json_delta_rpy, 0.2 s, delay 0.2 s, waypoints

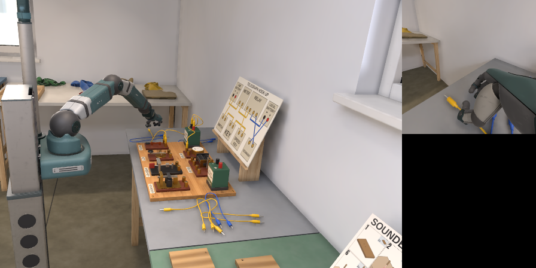R 590 597 41, -9 51 -86, 98 21 2, 13, tips 18 27 106, 17 67 108, 6 43 74. Base. Camera -1 -1443 755, 39 86 -33, 92 -39 7

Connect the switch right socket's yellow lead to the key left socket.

{"arm": {"position": {"x": -9.7, "y": 38.8, "z": -34.0}, "rotation": {"roll": -0.1, "pitch": 0.1, "yaw": 2.6}, "thumb": {"thumb_x": -0.1, "thumb_y": 0.6, "thumb_z": 0.0}, "index": {"index_x": 0.0, "index_y": 0.2, "index_z": 0.0}, "middle": {"middle_x": -0.7, "middle_y": 0.0, "middle_z": -0.4}}, "base": {"forward": 0.1, "left": 0.0, "turn_left": 0.0}}
